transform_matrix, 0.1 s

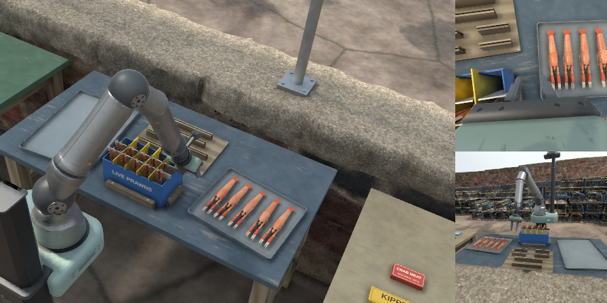R 501 -187 138, 46 -9 -88, -8 -99 6, 39. Base. Camera -639 -761 1401, 69 27 -67, 45 -88 11
matrix: 0.884 -0.081 0.461 0.501 -0.042 -0.995 -0.094 -0.187 0.466 0.063 -0.883 0.138; gripper: 0.039
base: 0.000 0.000 0.000

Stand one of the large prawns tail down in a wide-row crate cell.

matrix: 0.831 -0.083 0.551 0.499 -0.042 -0.995 -0.087 -0.209 0.555 0.049 -0.830 0.124
